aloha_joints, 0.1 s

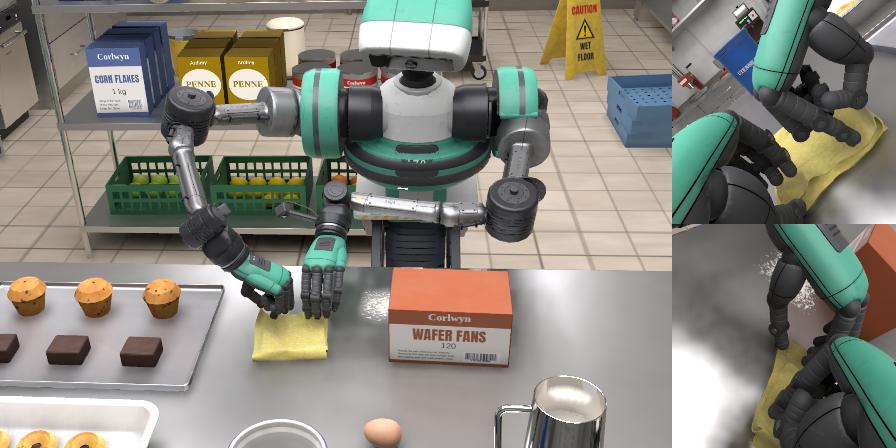R joints -55 123 52 86 143 -68 -85, 503 -260 21, 0 -1 -100, -9 100 -1, 0, tips 21 44 80, 18 48 125, 6 44 74, -10 40 66, -23 38 60. L joints 82 -3 -89 95 12 -93 88, 489 -187 23, 40 -5 -92, -91 9 -40, 20, tips 15 -30 124, 21 -64 126, 4 -65 126, -13 -64 122, -27 -67 109. Torso joints 218. Camera 1702 -12 872, -87 -9 -48, -8 100 -4
[1.424, -0.056, -1.549, 1.656, 0.211, -1.622, 1.534, 0.21, 0.015, -0.030, 0.124, 0.021, -0.064, 0.126, 0.004, -0.065, 0.126, -0.013, -0.064, 0.122, -0.027, -0.067, 0.109, -0.968, 2.142, 0.903, 1.501, 2.496, -1.194, -1.491, 0.00, 0.021, 0.044, 0.080, 0.018, 0.048, 0.125, 0.006, 0.044, 0.074, -0.010, 0.040, 0.066, -0.023, 0.038, 0.060, 0.218]

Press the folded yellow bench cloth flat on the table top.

[1.423, -0.054, -1.549, 1.657, 0.211, -1.622, 1.534, 0.21, 0.015, -0.029, 0.124, 0.021, -0.065, 0.126, 0.004, -0.065, 0.126, -0.013, -0.064, 0.122, -0.028, -0.067, 0.109, -0.968, 2.137, 0.901, 1.498, 2.495, -1.199, -1.497, 0.00, 0.021, 0.044, 0.080, 0.017, 0.048, 0.125, 0.006, 0.044, 0.075, -0.010, 0.040, 0.067, -0.023, 0.038, 0.060, 0.218]
